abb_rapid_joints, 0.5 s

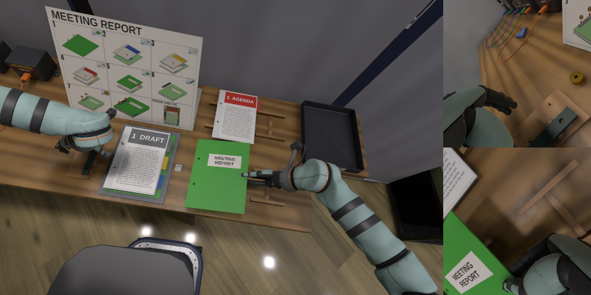R joints 28 83 -35 111 -81 66 -90, 416 -251 85, 3 98 -22, 2 -22 -98, 0, tips 13 35 103, 18 43 105, 3 43 105. L joints 100 51 -106 114 -136 117 -44, 423 218 62, 0 0 -100, 3 -100 0, 81, tips 13 10 103, 18 -89 104, 3 -90 105. Torso joints 219. Base. Camera 212 -136 679, 43 -5 -90, 12 -99 12
T_ROB_R: MoveAbsJ [28.3,83.2,-35.4,110.6,-80.8,65.9,-90.2], vmax, fine, tool0;
T_ROB_R: g_MoveTo 0.0;
T_ROB_R: Set_thumb [12.9,34.5,103.5];
T_ROB_R: Set_index [17.6,42.7,105.4];
T_ROB_R: Set_middle [3.0,43.0,104.5];
T_ROB_L: MoveAbsJ [100.1,51.2,-106.0,114.3,-135.6,117.2,-44.2], vmax, fine, tool0;
T_ROB_L: g_MoveTo 80.6;
T_ROB_L: Set_thumb [12.8,10.1,103.3];
T_ROB_L: Set_index [17.7,-88.8,104.0];
T_ROB_L: Set_middle [3.1,-89.5,105.2];
Set_torso [219.2];
Set_base [0.0,0.0,0.0];

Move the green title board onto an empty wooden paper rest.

T_ROB_R: MoveAbsJ [19.1,92.5,-31.2,98.2,-70.4,73.2,-114.3], vmax, fine, tool0;
T_ROB_R: Set_thumb [19.2,72.5,75.6];
T_ROB_R: Set_index [14.7,12.8,85.4];
T_ROB_R: Set_middle [4.4,30.0,95.9];
T_ROB_L: Set_thumb [13.1,10.4,103.6];
T_ROB_L: Set_index [17.8,-88.8,104.1];
T_ROB_L: Set_middle [3.0,-89.8,105.2];
